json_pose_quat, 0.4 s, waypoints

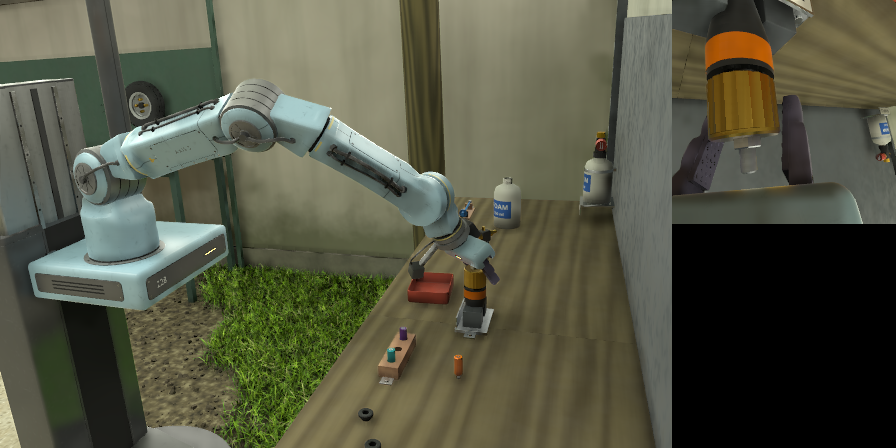R 786 123 98, 39 42 -82, -73 69 1, 45. Base. Camera 943 -940 534, -36 88 -30, 93 36 -7
{"arm": {"position": [0.786, 0.123, 0.098], "rotation": [0.272, -0.378, 0.877, 0.121], "gripper": 0.045}, "base": [0.000, 0.000, 0.000]}

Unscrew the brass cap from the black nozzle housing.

{"arm": {"position": [0.772, 0.109, 0.098], "rotation": [0.273, -0.377, 0.877, 0.122]}}
